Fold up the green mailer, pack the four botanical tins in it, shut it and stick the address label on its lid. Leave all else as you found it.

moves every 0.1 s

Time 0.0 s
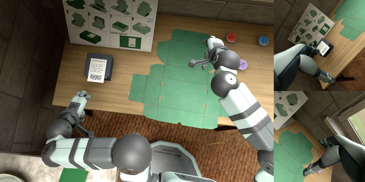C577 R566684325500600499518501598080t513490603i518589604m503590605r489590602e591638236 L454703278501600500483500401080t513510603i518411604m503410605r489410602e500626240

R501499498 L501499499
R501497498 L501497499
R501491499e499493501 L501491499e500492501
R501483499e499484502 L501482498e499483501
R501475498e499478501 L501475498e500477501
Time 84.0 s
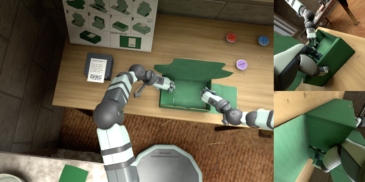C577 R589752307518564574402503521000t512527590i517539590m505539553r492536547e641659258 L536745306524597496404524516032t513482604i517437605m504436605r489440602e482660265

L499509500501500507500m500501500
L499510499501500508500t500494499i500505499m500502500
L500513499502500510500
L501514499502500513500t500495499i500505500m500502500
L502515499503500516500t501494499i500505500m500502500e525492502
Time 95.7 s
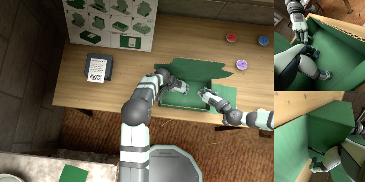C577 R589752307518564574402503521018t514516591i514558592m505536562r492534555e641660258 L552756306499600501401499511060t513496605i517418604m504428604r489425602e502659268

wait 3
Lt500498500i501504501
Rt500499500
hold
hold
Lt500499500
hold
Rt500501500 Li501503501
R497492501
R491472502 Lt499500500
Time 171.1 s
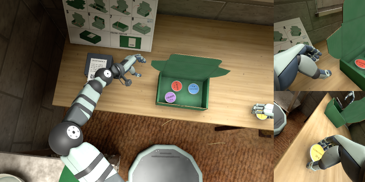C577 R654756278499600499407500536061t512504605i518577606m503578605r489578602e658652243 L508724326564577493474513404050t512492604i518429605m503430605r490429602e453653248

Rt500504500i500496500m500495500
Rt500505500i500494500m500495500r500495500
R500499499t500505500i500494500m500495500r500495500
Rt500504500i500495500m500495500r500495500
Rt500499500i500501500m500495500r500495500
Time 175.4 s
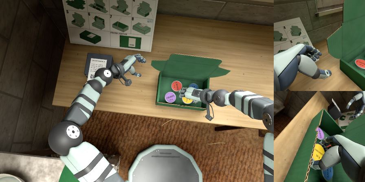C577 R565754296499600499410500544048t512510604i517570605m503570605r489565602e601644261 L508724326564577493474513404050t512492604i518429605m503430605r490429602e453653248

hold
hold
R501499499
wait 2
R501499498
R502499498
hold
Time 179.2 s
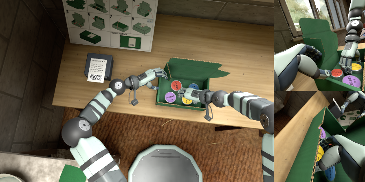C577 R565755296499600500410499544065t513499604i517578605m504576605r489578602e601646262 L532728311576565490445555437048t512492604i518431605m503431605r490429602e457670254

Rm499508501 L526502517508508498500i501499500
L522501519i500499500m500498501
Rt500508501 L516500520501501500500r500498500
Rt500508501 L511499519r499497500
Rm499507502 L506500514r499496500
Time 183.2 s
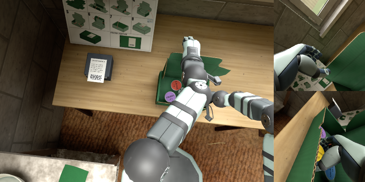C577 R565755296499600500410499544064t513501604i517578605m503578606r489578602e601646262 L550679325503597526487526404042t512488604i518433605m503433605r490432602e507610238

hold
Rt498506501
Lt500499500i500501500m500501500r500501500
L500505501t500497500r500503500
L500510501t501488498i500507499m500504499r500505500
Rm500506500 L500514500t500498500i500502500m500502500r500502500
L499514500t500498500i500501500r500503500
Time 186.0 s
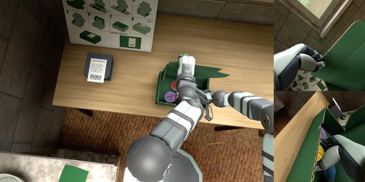C577 R565755296499600500410499544064t512501605i517578605m503578605r489578602e601646262 L549691318506590544487544411000t513466604i518457605m504456605r489456603e509611239

L497517483515499498500
L497522485511500499500
Rt499505500 L498527488506500499500t505468479i498522488m501511494r501508497
L498527493502500499500t502486494i499510496m500505498r500504499
Rm501504501 L499526498t500502501i500501500m499501500r500501500
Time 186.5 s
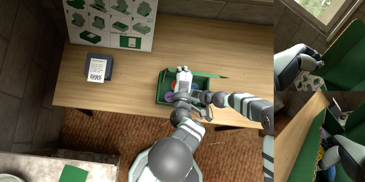C577 R565755296499600501410499544063t511503605i517578605m502579605r489578602e601647262 L548695309508579561489562422000t513464603i518454606m507454606r488454604e520615240

Rt500503500 L500524502t500502501i500501500m497501500r501500499e506515514
Rm502503501 L499520502e502515514
Rt500504500 L499518499500500500500t500497499i500501499m500501499e502515514
L499518497m500502499r500499500e504516514
L499519498t500497498i500498499m500500499r500496500e503516514
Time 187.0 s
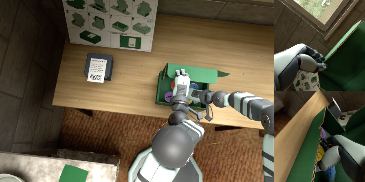C577 R565755296499600501410499544064t513501604i517578605m504578605r489578602e601646262 L548703309508578562489562423009t513473606i518452606m504450606r489454603e522621246

Rt499504501 L499519500499500500500t500500498i500493498m499497499r500492499e502517515
L500521503500500499500t500503497i500490497m499494498r500490499e501522518
L500523506t500503497i499491497m499494498e503525517
L501523510501499500500i499495499e505525516
Rm500504501 L501521513503500500500t500502501i500500502m500499501e502526516
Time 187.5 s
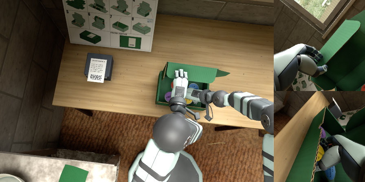C577 R565755297499600500410499544064t513501604i517578605m504578605r489578602e601646262 L548711310509577563489564424024t512477602i518441603m503440604r489443602e524631253

L501518515504500499500i500503502e496527518
L501515516505500499500t500500502m500502501e496525515
L502512516505500499500i500505501
L502509515504500500500i500504500m500502500e499514507
L501505511e498507504
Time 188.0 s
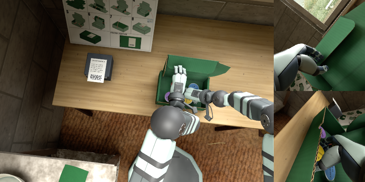C577 R565755297499600500410499544064t513501604i517578605m504577605r489578602e601646262 L549717317510572569490570429023t512478605i518443606m503442605r489443602e523642260

L500502504e497502502
L498495490496500500500
Rt498505500 L496487476491500501500
L496476474491500501500
L497468480493500501500i500499500
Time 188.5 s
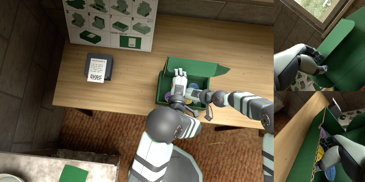C577 R565755297499600500410499544064t513501604i517578605m504578605r489578602e601646262 L548712311509577564489564424021t512478605i518445605m503443605r489443602e519633257

Rm500504501 L498464494495499501500
Rt498505501 L500463506495499501500
L501473509i500499500
hold
Rm500504501 L500499501500501500500
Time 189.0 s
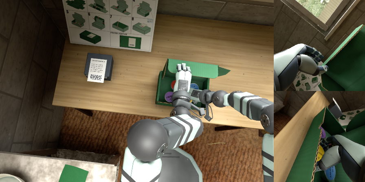C577 R565755296499600500410499544064t513501605i517578605m503577605r489578602e601646262 L548698311508580559489559420022t512478605i518444605m503443605r489443602e508620248

hold
L500500501
hold
R502512497t499504500i500499500m500502501r500499500 L500500500t500501500i500499500m500499500
R502495497t500506500i500497500m500499500 L498501495498506503500t500502500i500498500m500498501r500498500
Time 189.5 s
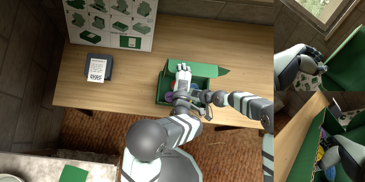C577 R565755296499600500410499544064t513501605i517578605m503578605r489578602e601646262 L548698311508580559489559420022t512478605i518444605m503443605r489443602e508620248

R502473497t500512500i500493500m500496500 L495501488495513505500t500501500i500499500m500499500r500499500e458493494
R499452499t501519499i500489500m500492499r500499500 L491500482494516506500t500503500i500497500m500497500r500497500e444494491
R499444497t500497500i500501500m500499500r500499500 L491499477494518507500t501500500i500499500m501500500r501500500e444499490
R504449497499504503500r500499500 L493503479494519507500t501503500i500496500m500497500r500497500
R511459498498510507500t500494500i501500500m500497501r500494500 L496508484494518507500t501500500i500499500m500499500r500499500
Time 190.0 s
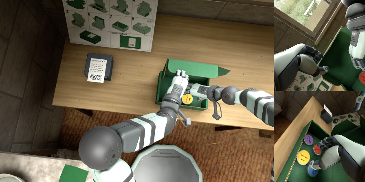C577 R566732296497600499412498548055t513507605i517574605m503575605r489576602e603629253 L544699302514587547458548423029t513481605i518440605m503440605r490439602e483618243

R520472500496513510500t500497500i501500500m500499500r500497500 L498514490494518507500t500504500i500497500m500496500r500496500
R527482500496515510500t500498500r500499500 L499517494495519507500t500501500i499500500m500499500r500499500
R531489499495516511500i500502500m500502500r500502500 L499519496495519507500t500504500i500497500m500497500r500497500
R532492498496515511500t500499500i500501500m500501500r500501500 L499519497494518507500t500501500i500499500m500501500r500501500
R534495497496515510500 L500519498494518507500t500504500i500496500m500497500r500497500
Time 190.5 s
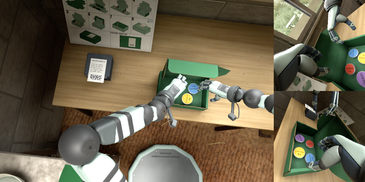C577 R580724296477597495430487570056t512505605i518574606m503574605r489574602e619624248 L544709300515593532430533437034t513484605i518437605m503438605r489437602e470626245

R534496497496515510500m500499500r500499500 L501520499494518507500t500500499i500499500m500499500r500499500
R533496498496516511500t500502500i500499500 L500520500494518507500t500503500i500497500m500496500r500496500
R533496500496516511500t500508500i499496500m500498500 L500520500494518507500t500501500i500499500m500499500r500499500
R533497504495515510500t500501500i500499500m500499500 L500519500495517507500t500504500i500497500m500496500r500496500
R531498508495515510500t500504500i500497500m500497500r500499500 L501519499495517507500t500501500i500499500m500499500r500499500
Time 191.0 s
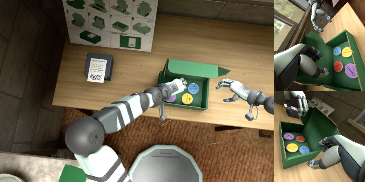C577 R595722296460591496452483586050t513509605i518571606m503572605r489573602e637626244 L544718300512597520411519458040t513487605i518434605m503434605r489434602e471631250

R528500514496516511500t500498500i500501500m500499500 L500520500494518507500t500504500i500497500m500497500r500496500
R524502519496516511500i500500499 L500520500494518507500t500501500i500499500m500499500r500499500
R521502523496515510500i500501500r500499500 L500519500494517507500t500504500i500496500m500496500r500497500
R518502525496515510500i500499500 L500519500494517507500t500501500i500499500m500499500r500499500
R517503525496516510500r500499500 L500520500494517507500t500504500i500496500m500497500r500497500
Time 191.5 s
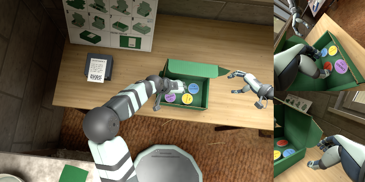C577 R608723308441581504485484598050t512508605i518571605m503571605r489572602e647634243 L544730300503600505400503491047t512491605i518431605m503430605r489430602e480636257

R516503525496516510500 L501520499495517507500t500501500i500499500m500499500r500499500
R511501517498511507500 L501523499496513505500t500504500i500496500m500496500r500496500
L500528499498508503500t500501500i500499500m500499500r500499500
L499536499t500504500i500496500m500496500r500496500
R498499498500500500500 L499542499t500507500i500494500m500494500r500494500
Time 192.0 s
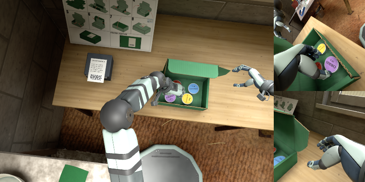C577 R611724314436576509498486599050t512508605i518570605m503571605r489572602e650638244 L544745299496600500400496507056t512495605i518426606m503426605r489426602e489645263

L499538499500500500500t500508500i500492500m500492500r500492500e504532511
L499528499
L499518500
L499513499
L499512499
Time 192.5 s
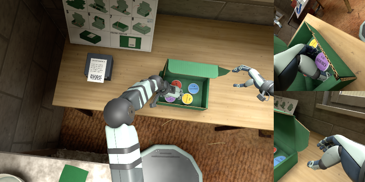C577 R611723314436576509498486599050t512508605i518570605m503571605r489572602e650638244 L545755300498600501400498507069t512502605i518420606m504421604r489419602e490655266

L498516499
L498517499m499497501
hold
L498516498
Lm499496502
Lm499495502
hold
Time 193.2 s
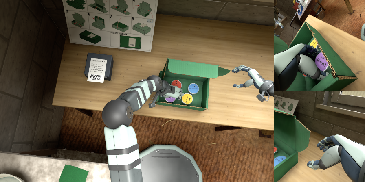C577 R611724314436576509498486599050t512508605i518570605m503571605r489572602e650639244 L545756300501600501400501508068t512502604i518420606m504422605r489419602e489657267

R500501502 Lm498494502
R500501503 Li499498500m498493502
Li499498499m498492502
Lt501499500i499497499
Lm498491502
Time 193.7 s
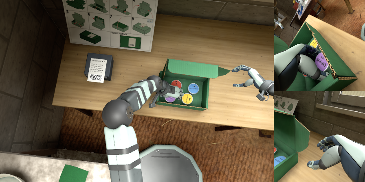C577 R611724314436576509498486599050t512508605i518570605m503571605r489572602e650639245 L545756300501600501400501508069t512503604i518420605m504422604r489419602e489657267

hold
R496501502 Lm497490502
R482503505 Lm497489502
R472504503500499500500 Lm497488502
R477504492502497501500 Lt501497501i500500501m496487503
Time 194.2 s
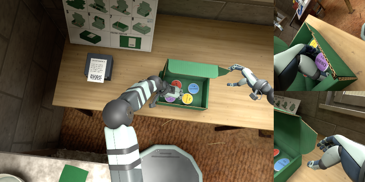C577 R605725315436576509498486599050t512508605i518570605m503571605r489572602e647639247 L545756300501600502400501508070t513503604i517418605m504422604r489419602e489657267

R487504480505495502500 Li500501501
R493505475508491502500 Lm496487503
R491505477511488503500 Lm496486502
R486505481512487504500 Li500501500
R481504485513487504500 Lt500498500i500501500m496485502
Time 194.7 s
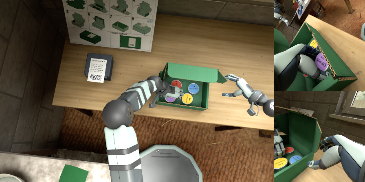C577 R598727304430571510482469593051t512508605i517571605m503571605r489572602e651645246 L545756300501600502400501508069t513502605i517419605m504422605r489419602e489657267

R477504492513487504500
R475504499513487504500 Li501501500m495484501
R474504505514487504500i502500500 Li501501500
R474504510514488503500
R476504517512489501500 Li500501500m495484501
